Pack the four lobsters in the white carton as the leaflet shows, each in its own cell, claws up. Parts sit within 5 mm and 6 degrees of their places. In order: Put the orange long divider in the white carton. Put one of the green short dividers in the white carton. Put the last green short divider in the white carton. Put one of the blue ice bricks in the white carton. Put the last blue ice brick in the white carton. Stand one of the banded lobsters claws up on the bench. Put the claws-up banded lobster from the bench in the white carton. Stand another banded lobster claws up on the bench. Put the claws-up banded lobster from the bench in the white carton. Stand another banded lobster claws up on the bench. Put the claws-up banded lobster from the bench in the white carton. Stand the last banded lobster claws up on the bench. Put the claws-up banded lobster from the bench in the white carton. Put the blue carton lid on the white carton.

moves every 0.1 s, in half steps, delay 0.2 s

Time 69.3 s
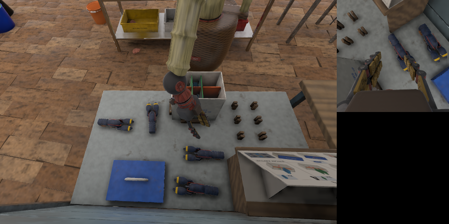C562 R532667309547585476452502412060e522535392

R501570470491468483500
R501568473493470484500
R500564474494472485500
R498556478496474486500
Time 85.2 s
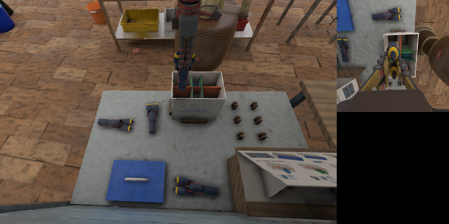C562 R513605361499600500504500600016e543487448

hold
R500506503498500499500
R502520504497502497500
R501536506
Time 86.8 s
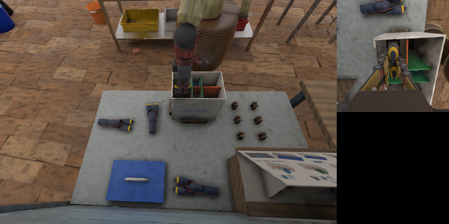C562 R513657361501600499504501600016e535507425

R500546503
R499526502
R499520504
R499510502
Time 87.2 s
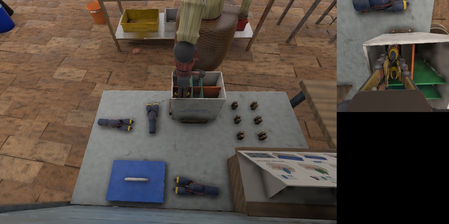C562 R513669361501600499504501600015e533514419

hold
R500500503
R499500504500500500492
hold
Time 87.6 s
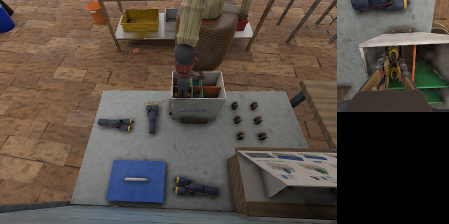C562 R514670361501600498504501600014e532514418

hold
hold
hold
hold
R499502502500500500510
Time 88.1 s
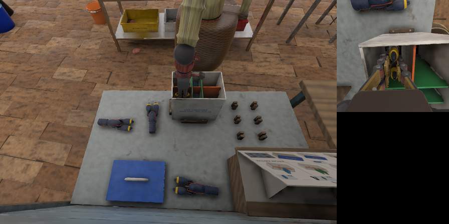C562 R513670361501600498504502600014e532514418

R499502502500500500509
hold
R499502504
hold
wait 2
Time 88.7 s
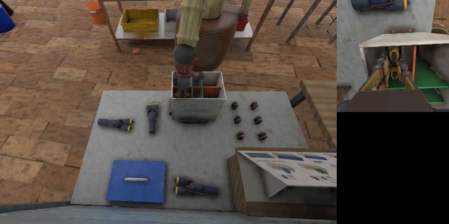C562 R513670361501600499504501600022e532515418

hold
Re506520512
R500498503
hold
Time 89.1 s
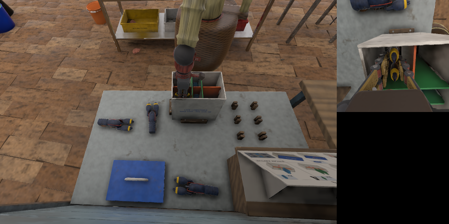C562 R513671361501600499504501600023e532515418

R499500502
R499488502
R499468502
R499438502
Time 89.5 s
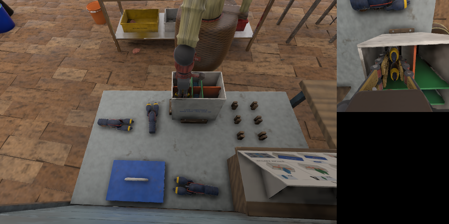C562 R513671361501600499504501600023e533516419

R500412503
R499410502
R500428503
R497458503
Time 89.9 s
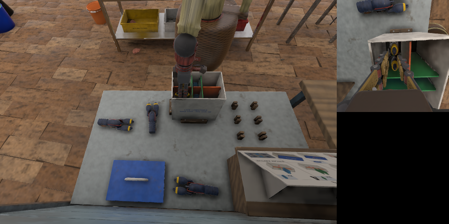C562 R514656361500600498504502600023e535506426

R499480502
hold
hold
hold
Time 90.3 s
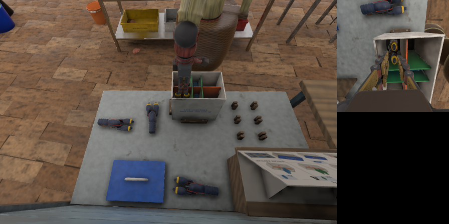C562 R513651361500600498504501600023e536504428

R492476504500498500537
R480454502499494502500
R452432500498482506500
R425424501495470509500
